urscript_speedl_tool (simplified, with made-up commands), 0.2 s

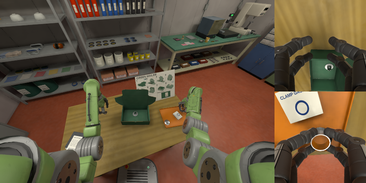R 436 776 445, 0 100 0, -26 0 97, 10, tips 19 -12 146, 18 14 146, -18 18 147, -18 -18 146. L -255 622 356, -1 100 0, -1 0 100, 29, tips 18 23 147, 18 -22 147, -18 -22 147, -18 22 146. Base. Camera 822, 0 76 65, 100 0 0

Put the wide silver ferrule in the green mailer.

right: speedl(in_tool([0.080, -0.004, -0.177, 0.04, 0.02, -0.22]), a=5)
right: rq_move(255)
right: set_thumb([0.000, 0.000, 0.000])
right: set_index([0.000, 0.000, 0.000])
right: set_middle([0.000, -0.009, -0.004])
right: set_ring([0.000, 0.004, -0.006])
left: speedl(in_tool([0.000, 0.000, 0.000, 0.00, 0.00, 0.00]), a=5)
left: rq_move(196)
left: set_thumb([0.000, 0.000, 0.000])
left: set_index([0.000, 0.000, 0.000])
left: set_middle([0.000, 0.000, 0.000])
left: set_ring([0.000, 0.000, 0.000])
set_base([0.000, 0.000, 0.00])
